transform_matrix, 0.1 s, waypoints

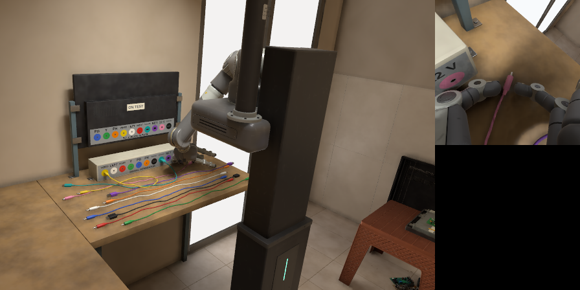R 627 -224 13, 42 -58 -70, -71 -69 15, 21, tips 0 -23 158, 30 125 157, 0 21 160, -30 125 157. Base. Camera -623 775 675, 69 -65 -33, -66 -74 8
matrix: 0.568 -0.706 0.423 0.627 -0.432 -0.693 -0.577 -0.224 0.701 0.146 -0.699 0.013; gripper: 0.021; thumb: 0.000 -0.023 0.158; index: 0.030 0.125 0.157; middle: 0.000 0.021 0.160; ring: -0.030 0.125 0.157
base: 0.000 0.000 0.000

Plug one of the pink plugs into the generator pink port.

matrix: 0.573 -0.696 0.433 0.627 -0.425 -0.704 -0.569 -0.224 0.701 0.142 -0.699 0.012; gripper: 0.019; thumb: 0.000 -0.021 0.158; middle: 0.000 0.019 0.160; ring: -0.030 0.126 0.156
